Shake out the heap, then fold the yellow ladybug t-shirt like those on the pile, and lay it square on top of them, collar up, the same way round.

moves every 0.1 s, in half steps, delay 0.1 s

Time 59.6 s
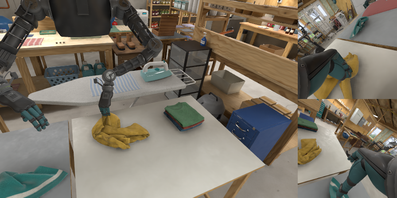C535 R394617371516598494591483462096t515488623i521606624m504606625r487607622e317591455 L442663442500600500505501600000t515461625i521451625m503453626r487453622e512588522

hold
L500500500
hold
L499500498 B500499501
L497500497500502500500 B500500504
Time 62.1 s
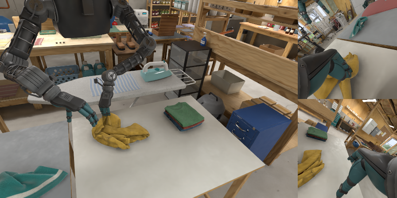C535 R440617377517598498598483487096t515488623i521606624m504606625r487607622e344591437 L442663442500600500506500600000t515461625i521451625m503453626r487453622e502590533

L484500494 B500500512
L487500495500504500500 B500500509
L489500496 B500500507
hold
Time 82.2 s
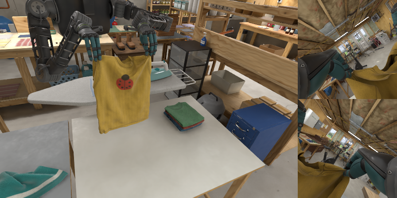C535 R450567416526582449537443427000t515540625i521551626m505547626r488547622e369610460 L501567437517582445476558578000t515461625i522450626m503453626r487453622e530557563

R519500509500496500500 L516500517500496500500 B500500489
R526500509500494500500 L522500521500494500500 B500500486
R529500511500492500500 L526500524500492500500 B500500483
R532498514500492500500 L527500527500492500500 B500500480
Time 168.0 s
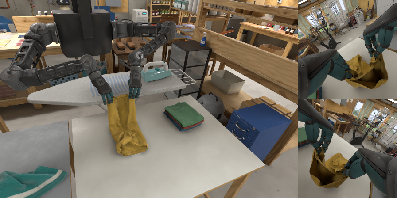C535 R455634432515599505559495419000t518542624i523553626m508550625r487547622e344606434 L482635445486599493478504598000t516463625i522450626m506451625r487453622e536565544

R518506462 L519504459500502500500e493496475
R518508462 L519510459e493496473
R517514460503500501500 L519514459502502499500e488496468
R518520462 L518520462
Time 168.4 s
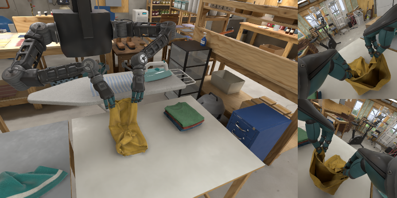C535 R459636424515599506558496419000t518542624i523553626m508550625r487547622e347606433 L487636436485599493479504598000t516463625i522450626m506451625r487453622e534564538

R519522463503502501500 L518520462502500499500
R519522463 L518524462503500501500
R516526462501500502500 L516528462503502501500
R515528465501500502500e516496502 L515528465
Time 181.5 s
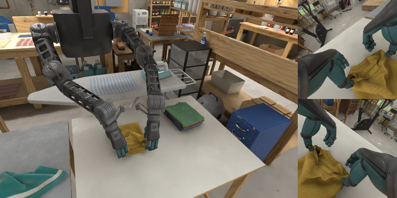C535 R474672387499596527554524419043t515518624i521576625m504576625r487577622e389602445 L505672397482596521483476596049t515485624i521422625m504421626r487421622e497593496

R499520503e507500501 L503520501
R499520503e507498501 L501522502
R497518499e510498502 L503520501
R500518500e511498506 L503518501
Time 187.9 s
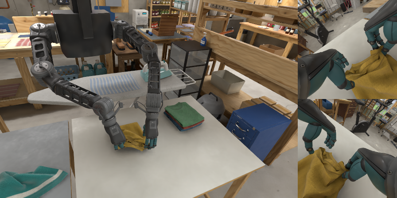C535 R473668391502597523554518418002t517533625i522550626m508550625r487547621e378600438 L503671400482597518482479596056t515489624i521417625m504418625r487417621e505589500

R501488502 L500506496502500499500
R503490501 L500504496502502499500
R502490499500498500500 L500504496
R503490501 L500504496503500501500
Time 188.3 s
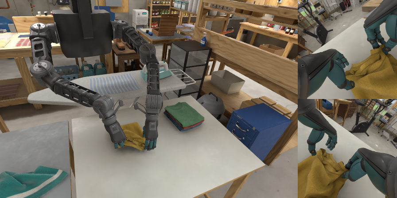C535 R474665391502597523554518418002t517533625i522550626m508550625r487547621e377599437 L503672399482597519483478596056t515489624i521417625m504418625r487417621e503591499

R501492502
L497502497
R500498500
R500498500
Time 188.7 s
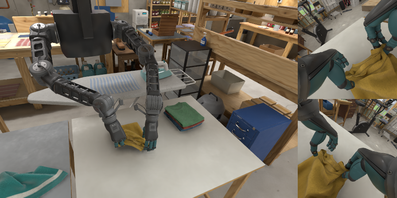C535 R474664391502597523555518418002t517533625i522550626m508550625r487547621e377599437 L503673399482596520483477596056t515489624i521417625m504418625r487417621e501591498

hold
hold
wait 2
L500502500
L499506498
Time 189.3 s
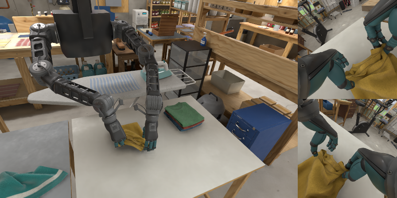C535 R474664391502597523555518418002t517533625i522550626m508550625r487547621e377599437 L503673399482596520483477596056t515489624i521417625m504418625r487417621e501591498

L497512499
L496514500502500499500
L496516500
L496516500
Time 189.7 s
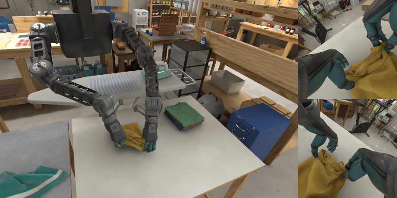C535 R474664391502597523555518418002t517533625i522550626m508550625r487547621e377599437 L502675399482596521483476596056t515489624i521417625m504418625r487417621e498593497

L495516504
L494512507
L496508506
L497506503
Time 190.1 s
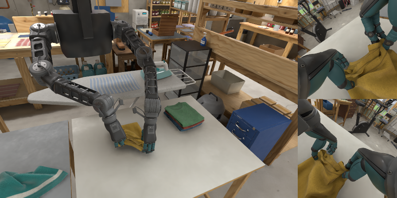C535 R474664391502597523555518418002t517533625i522550626m508550625r487547621e377599437 L501678400482596521483476596056t515489624i521417625m504418625r487417621e498594497

hold
hold
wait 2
L501500502t500494500i500505500m500505500r500505500
L499500503
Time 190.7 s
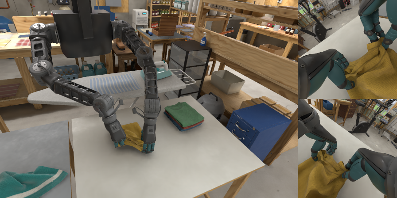C535 R474664391502597523555518418002t517533625i522550626m508550625r487547621e377599437 L501679400482596521483476596056t515488624i521417625m504418625r487417621e499595497

Li500505500m500505500r500505500
L498502501501502502500t500496500i500505500m500505500r500505500
Lt500496500i500505500m500505500r500505500
Li500505500m500505500r500505500
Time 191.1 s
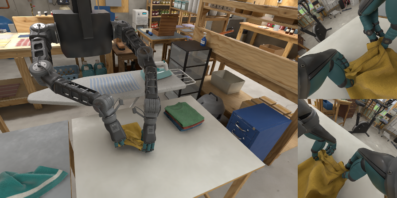C535 R474664391502597523555518418002t517533625i522550626m508550625r487547621e377599437 L501679400482596521484476596042t515482624i521424625m504425625r487424621e499595498

L499500503t500497500i500505500m500505500r500505500
Lt500496500i500505500m500505500r500505500
Lt500496500i500505500m500505500r500505500
L498500501t500496500i500505500m500505500r500505500
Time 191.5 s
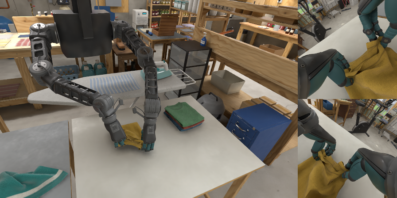C535 R474664391502597523555518418002t517533625i522550626m508550625r487547621e377599437 L501679401482596521484476596034t515479624i521430625m504430625r487430621e499595498

L498502501t500496500i500506500m500505500r500505500
L501502502t500496500i500506500m500505500r500504500
L501502502t500495500i500506500m500505500r500505500
L499500503t500495500i500506500m500505500r500505500
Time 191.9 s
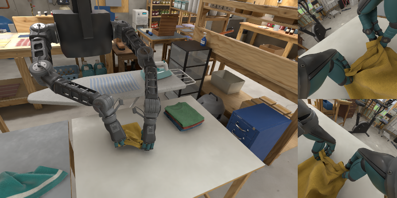C535 R474664391502597523555518418002t517533625i522550626m508550625r487547621e377599437 L501679401482596521484476596022t515474624i521437626m504437625r487436621e500595498

Lt500495500i500506500m500505500r500505500
Lt500495500i500507500m500505500r500505500
L499502503t500494500i500507500m500506500r500505500
Lt500493499i500508499m500506499r500505500
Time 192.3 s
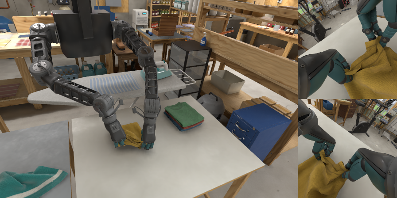C535 R474664391502597523555518418002t517533625i522550626m508550625r487547621e377599437 L500679401482596521484476596012t515470625i521444626m504442626r487443621e501594499

Lt500492499i500509498m500506499r500505500
Lt500496499m500506499r500505500
L500502500i499504499m500506500r500505500
Lm500506499r500505500
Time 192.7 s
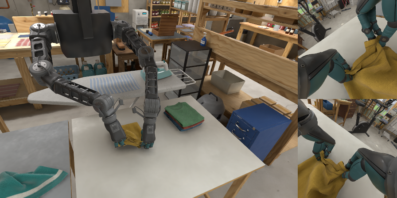C535 R474664391502597523555518418002t517533625i522550626m508550625r487547621e377599437 L500679401482596521484476596008t515470626i522448626m504447626r487448622e501594499

Lt501486497i499507498m500503498
Lt502471490i498516493m500506495
Lt505458480i497524488m501510493
Lt506455477i496526487m501512493
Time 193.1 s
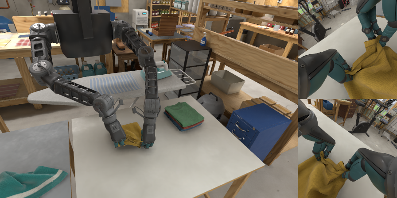C535 R474664391502597523555518418002t517533625i522550626m508550625r487547621e377599437 L500680401482596521484476596005t515469625i522449626m504449625r487453622e501595499

hold
hold
Lt506455477i496526486m502513494
hold
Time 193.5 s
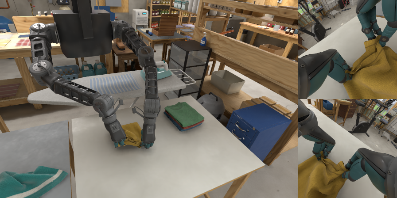C535 R474664391502597523555518418002t517533625i522550626m508550625r487547621e377599437 L500679401482596521484476596003t515468625i522450626m502450625r487453622e501595499

hold
hold
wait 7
L501494502
R500498500 L502488504498500501500
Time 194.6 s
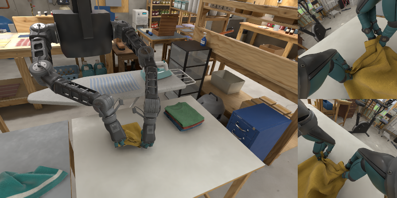C535 R474664391502597523555518418002t517533625i522550626m508550625r487547621e377599437 L500679401482596521484476596003t516468625i522450626m508450626r487453622e501594499

R500496500 L502478506
R498494501497500499500 L501472506496500500500
R496492502497502499500 L502464506e531462515
R496490506 L503460507496498500500e532462514
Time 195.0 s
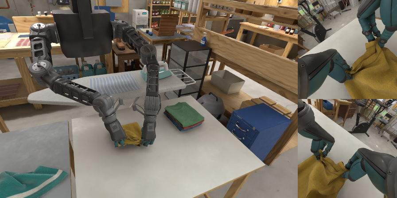C535 R473663391502597522555518418002t517533625i522550626m508550625r487547621e376599437 L501676402482596520484477596003t516468625i522450626m508450626r487453622e505591501

R498488505499500498500 L501456508496498500500
R496488506497500499500 L500458509496498500500
R497486508497500497500 L498458510496500500500
R496482511497500497500e478488490 L498458510493500499500
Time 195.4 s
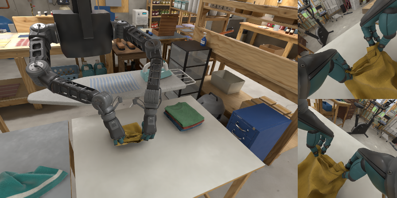C535 R473661392503598520554515417002t517533625i522550626m508550625r487547621e373598435 L501666404482597516482481597003t516468625i522450626m508450626r487453622e513582506

R496480511496500495500 L498458512491500500500
R497478512496500495500 L497460512490500502500
R494478511 L497464512492502501500
R495478513498498496500 L496468511494502501500
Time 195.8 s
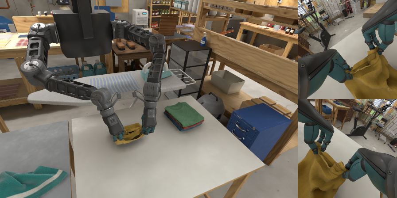C535 R472657394506598517554511417002t517533625i522550626m508550625r487547621e368596433 L500658407482598509482487598003t516468625i522449626m508450626r487453622e519577511

R495482509498498496500 L497474508494500501500
R497488508 L498482505e508480509
Le503484501
L500498500500500500500
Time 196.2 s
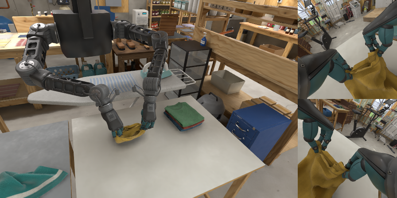C535 R471653396508598517555509417002t517534625i522550626m508550625r487547621e366596432 L500654408482598506483491598003t516468625i522449626m508450626r487453622e521574513

hold
R500498500497500499500
hold
R500500500500500500500 L500500500
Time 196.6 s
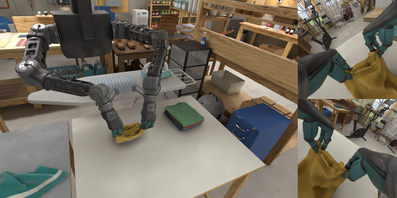C535 R471653396508598516555508417002t517534625i522550626m508550625r487547621e365597432 L500653408482598506483491598003t516468625i522449626m508450626r487453622e521573513

hold
R500500500
hold
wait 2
R499492503 L500492504497500499500
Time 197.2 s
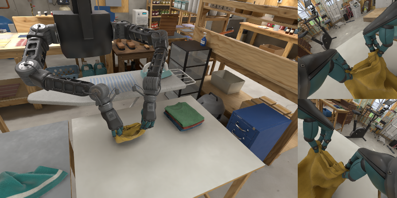C535 R471653396508598516555509417002t517534625i522550626m508550625r487547621e365597432 L500653408482598506483491598003t516468625i522449626m508450626r487453622e521573513

R497484508497500499500 L497482508
R495472513497500497500 L495470513496500500500
R491464519497500497500 L492460517495500498500
R489452520494500496500 L494452520495500498500
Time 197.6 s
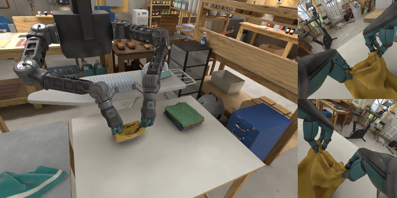C535 R470649398509599514555507417002t517534625i522550626m508550625r487547621e362595431 L499649410483598503482494598003t516467625i522449626m508450626r487453622e524569517

R492446521494500496500 L494446520493502499500
R492444517494500496500 L495442518493502499500e515464529
R495444513494500496500 L494442516493500499500
R495442509494500496500 L495440509493500499500
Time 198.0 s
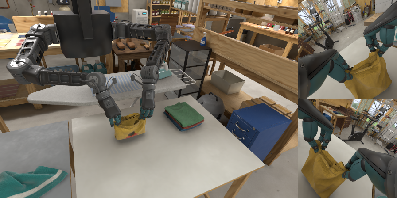C535 R468638402512599510555501417002t517534625i522550626m508550625r487547621e357592429 L498638414485599499483499599003t516467625i522449626m509449626r487453622e527563523

R497440508495500498500e491472493 L497442508495500498500
R498440505497500497500e491470493 L498440505496500500500
R499440503497500497500 L498440505496498500500
R499442503497500497500 L500440504494498501500
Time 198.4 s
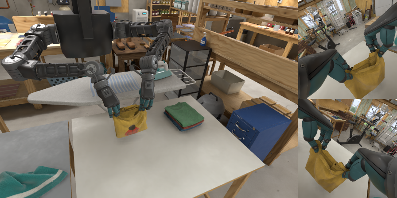C535 R468627403514599506555497417001t517534625i522550626m508550625r487547621e356588428 L497627415485599495483503598003t516467625i522449626m509449626r487453622e528559526

R500440504495500498500 L497440503493500499500
R499446503495502498500 L499446503
R501452502497502497500 L498452501496500500500e500480509
R500464500497500497500 L500464500e500482509
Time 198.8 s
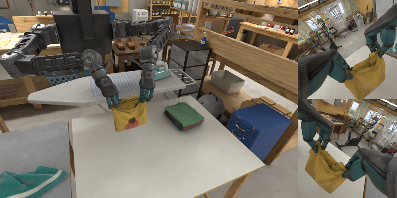C535 R468614404517599503554493416001t517534625i522550626m508550625r487547621e356582427 L497614415486599490482507598003t516467625i522449626m509449626r487453622e529554530

R500474500 L501474502497498499500
R500486500
L500496500
R500500500
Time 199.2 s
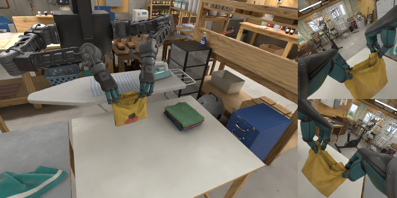C535 R468609404518598501555491417001t517534625i522550626m508550625r487547621e356581427 L497609416487598489481509598003t516467625i522449626m509449626r487453622e529553531

hold
hold
hold
hold
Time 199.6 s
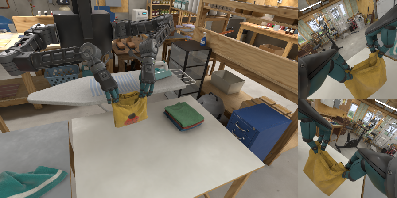C535 R468609404518598501555491417001t517534625i522550626m508550625r487547621e356581427 L497609416487598489481509598003t516467625i522449626m509449626r487453622e529553531

B500500504
B500500515
B500500532
B500500548
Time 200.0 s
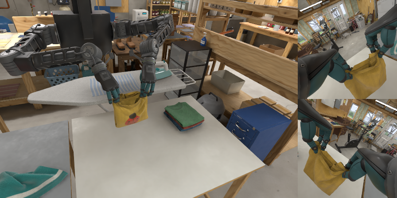C535 R471609405518598502557491418001t517534625i522550626m508550625r487547621e360581425 L500610418487598488479509597003t516467625i522449626m509449626r487453622e529553536

B500500561
B500500568
B500500572
B500500570
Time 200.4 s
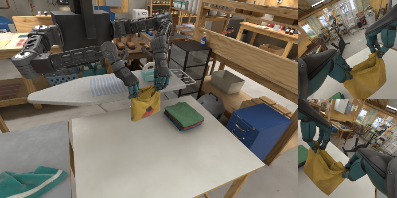C535 R495609421517598505570492429001t517534625i522550626m508550625r487547621e383581421 L521609438489598486462509592003t516467625i522449626m509449626r487453622e528553561

B500500564
B500500552
B500500538
B500500521
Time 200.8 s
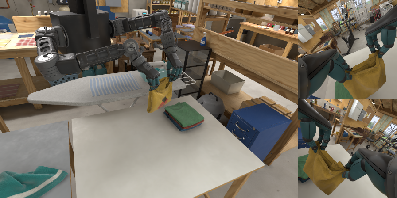C535 R515609440516598508581492443001t518534625i522550626m508550625r487547621e403581420 L538609461492598484447509584003t515467625i522449626m509449626r487453622e524553582

hold
hold
hold
hold
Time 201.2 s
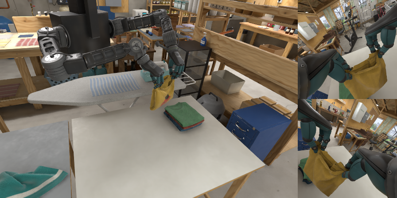C535 R517609442516598508583491444001t518534625i522550626m508550625r487547621e405581420 L539610465492598484445509583003t515467625i522449626m509449626r487453622e524553583

hold
R508500499499502498500 L507500497497500499500
R515500495496504495500 L519502494495502498500
R528500494493506494500 L533502490492504497500
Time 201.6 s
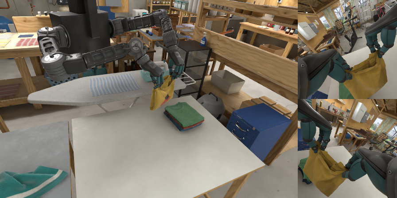C535 R518609442517598507582490444001t518534625i522550626m508550625r487547621e405581421 L540610464493598483445510583003t515467625i522449626m509449626r487453622e524553583

R538500492492508491500 L543504488489504496500
R545500489491508489500 L552504484486504493500
R550502489490510487500 L557504482483504492500
R554502488487512486500 L561504480483506492500
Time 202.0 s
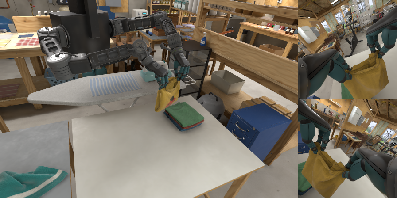C535 R526610440523597501578482440001t518534625i522551626m508550625r487547621e411582424 L550610461496597476448519584003t515467625i522449626m509448626r487453622e525558582

R554502490487512486500 L564506481483506492500e503524488
R554502488487512486500 L564504481483506492500
R554500488487512486500 L561504480483506492500
R554502488487510486500e536500532 L561506480483506492500
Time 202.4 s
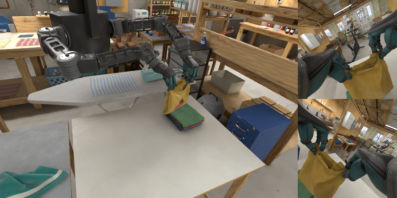C535 R538610437532594490570469436001t518534625i522551626m508550625r487547621e419583431 L563611456499594465454531583003t515467625i522449626m509448627r487453622e526564579

R554502488487510486500e539494535 L561506480483504492500
R555500487489512485500 L564506481483504492500
R555500487489512485500 L563506479483506492500
R554502488487512486500 L565506483483506492500
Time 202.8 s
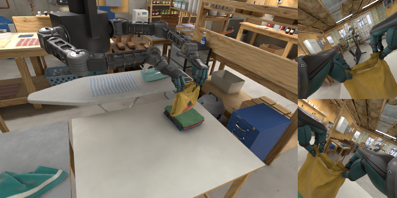C535 R549610434539590480561458433001t517535625i522551626m508550626r487547621e427582439 L575612452502589454459542581003t515467625i522449626m509448627r487453622e525576573

R552502490487512486500 L560506483483506492500
R548502490487510486500 L556506484486504493500
R544500492490508487500 L550508485488504492500
R534500492492506491500 L538506488491504493500
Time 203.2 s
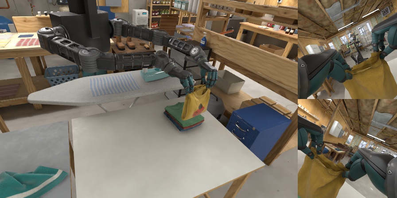C535 R560611431546584469552447433001t517535625i522551626m508551626r487547621e435583451 L587613448504583445464553577003t516466625i522449626m509448627r487453622e522586561

R522500495495506493500 L525506492494502496500
R510500498 L514502496
hold
L500498500499500498500
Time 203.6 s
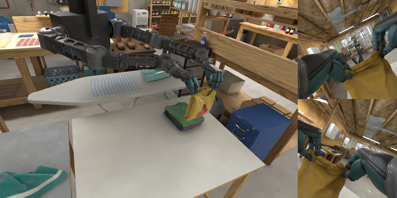C535 R564611430547581465547443433001t517535625i522551626m508551626r487547621e438583457 L592613446505581442467556576003t516466625i522448626m509448627r487453622e519586554

R499500498
hold
hold
hold
